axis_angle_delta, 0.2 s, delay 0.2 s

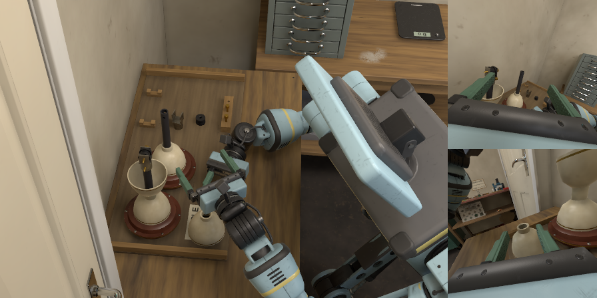R 414 -326 104, 72 69 -12, 69 -72 0, 56. L 468 -272 323, 9 -100 3, -100 -9 -1, 110. Base. Camera 822 651 1523, -27 -60 -76, -92 40 1

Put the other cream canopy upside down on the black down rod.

right position: 2.5 2.4 -1.2
left position: 0.0 0.0 0.0
base: 0.0 0.0 0.0
